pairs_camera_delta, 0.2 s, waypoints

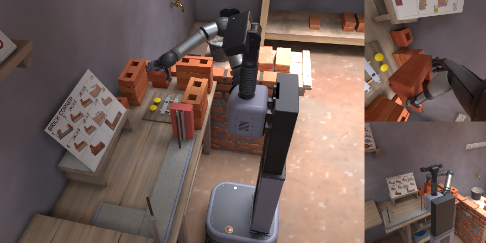R -121 -263 1663, 19 15 97, -97 -12 21, 81, tips 13 -10 102, 19 101 95, 5 99 100, -10 95 99. Base. Camera 1344, -7 -69 -72

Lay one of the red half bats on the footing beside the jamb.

position x=+1 y=+0 z=-5 rotation rx=+0.3 ry=-0.1 rz=+0.1 thumb thumb_x=-4 thumb_y=+25 thumb_z=+3 index index_x=+1 index_y=-10 index_z=+4 middle middle_x=-2 middle_y=-15 middle_z=+3 ring ring_x=+0 ring_y=-1 ring_z=+1 | base forward=-22 left=+36 turn_left=-0.1
